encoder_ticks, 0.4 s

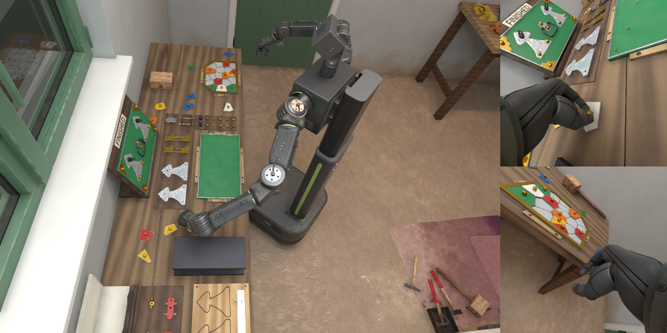R joints 83 69 -93 101 85 -43 1, 541 -290 78, 0 0 -100, 85 53 0, 10, tips 13 24 104, 13 55 105, 5 37 62, -9 34 56, -18 33 50. L joints 110 119 -118 53 127 -69 -85, 148 730 20, 0 0 -100, -99 16 0, 1, tips 13 -29 105, 14 -48 106, 6 -36 60, -8 -34 53, -18 -33 49. Torso joints 664. Base. Camera -271 1123 1251, 27 -51 -81, -79 -60 11
2989,2829,986,3198,3015,1557,2058,10,13,24,104,13,55,105,5,37,62,-9,34,56,-18,33,50,3294,3405,709,2650,3494,1267,1079,1,13,-29,105,14,-48,106,6,-36,60,-8,-34,53,-18,-33,49,664,0,0,2048

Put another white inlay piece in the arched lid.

2989,2829,986,3198,3015,1557,2058,10,13,24,104,13,55,105,5,37,62,-9,34,55,-18,33,50,3155,3478,866,2920,3437,1325,1277,0,14,-38,102,15,-38,103,6,-36,56,-8,-34,51,-18,-33,47,664,0,0,2048
